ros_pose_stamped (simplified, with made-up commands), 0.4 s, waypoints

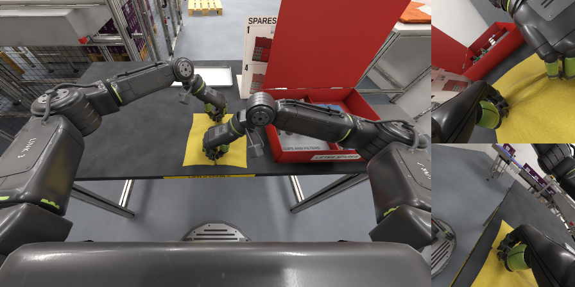R 359 -2 16, 0 0 -100, 1 100 0, 0, tips 16 43 123, 21 56 125, 4 54 125, -13 50 121, -28 51 109. L 530 0 16, 0 0 -100, 0 100 0, 0, tips 15 -43 122, 20 -56 125, 4 -52 123, -13 -50 122, -28 -52 110. Base. Head 0 55. Camera 95 0 470, 57 0 -82, 0 -100 0
right_pose: {position: {x: 0.3587, y: -0.0016, z: 0.0158}, orientation: {x: -0.006, y: -1.000, z: -0.001, w: 0.002}}
right_gripper: {position: 0.0000}
right_thumb: {thumb_x: 0.0160, thumb_y: 0.0434, thumb_z: 0.1227}
right_index: {index_x: 0.0211, index_y: 0.0561, index_z: 0.1253}
right_middle: {middle_x: 0.0044, middle_y: 0.0535, middle_z: 0.1245}
right_ring: {ring_x: -0.0128, ring_y: 0.0498, ring_z: 0.1214}
right_little: {little_x: -0.0279, little_y: 0.0511, little_z: 0.1091}
left_pose: {position: {x: 0.5303, y: 0.0003, z: 0.0158}, orientation: {x: -0.001, y: 1.000, z: -0.002, w: 0.000}}
left_gripper: {position: 0.0000}
left_thumb: {thumb_x: 0.0149, thumb_y: -0.0427, thumb_z: 0.1223}
left_index: {index_x: 0.0196, index_y: -0.0561, index_z: 0.1251}
left_middle: {middle_x: 0.0044, middle_y: -0.0524, middle_z: 0.1235}
left_ring: {ring_x: -0.0126, ring_y: -0.0502, ring_z: 0.1219}
left_little: {little_x: -0.0279, little_y: -0.0517, little_z: 0.1096}
base: {forward: 0.0000, left: 0.0000, turn_left: 0.000}
head: {pan: 0.000, tilt: 0.962}

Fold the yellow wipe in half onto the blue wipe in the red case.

right_pose: {position: {x: 0.3589, y: -0.0021, z: 0.0227}, orientation: {x: -0.006, y: -1.000, z: -0.001, w: 0.002}}
right_thumb: {thumb_x: 0.0181, thumb_y: 0.0664, thumb_z: 0.1114}
right_index: {index_x: 0.0201, index_y: 0.0406, index_z: 0.1190}
right_middle: {middle_x: 0.0048, middle_y: 0.0466, middle_z: 0.1208}
right_ring: {ring_x: -0.0127, ring_y: 0.0495, ring_z: 0.1211}
right_little: {little_x: -0.0279, little_y: 0.0509, little_z: 0.1091}
left_pose: {position: {x: 0.5302, y: 0.0004, z: 0.0226}, orientation: {x: -0.001, y: 1.000, z: -0.002, w: 0.001}}
left_thumb: {thumb_x: 0.0185, thumb_y: -0.0655, thumb_z: 0.1112}
left_index: {index_x: 0.0196, index_y: -0.0399, index_z: 0.1181}
left_middle: {middle_x: 0.0048, middle_y: -0.0475, middle_z: 0.1213}
left_ring: {ring_x: -0.0126, ring_y: -0.0510, ring_z: 0.1219}
left_little: {little_x: -0.0277, little_y: -0.0521, little_z: 0.1096}
base: {forward: 0.0001, left: 0.0000, turn_left: 0.000}
head: {pan: 0.002, tilt: 0.960}
